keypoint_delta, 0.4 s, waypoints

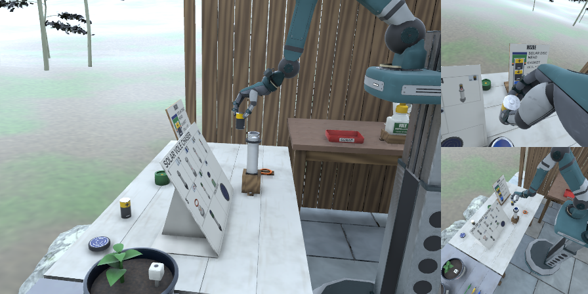R 79 270 1213, -37 87 -34, -69 -1 73, 26, tips 15 26 123, 21 66 125, 4 67 125. Base. Camera 561, 0 31 95, 100 -1 0

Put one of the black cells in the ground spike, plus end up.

R545486473495501509514501486t501515496i499489497m500494498 B500500500
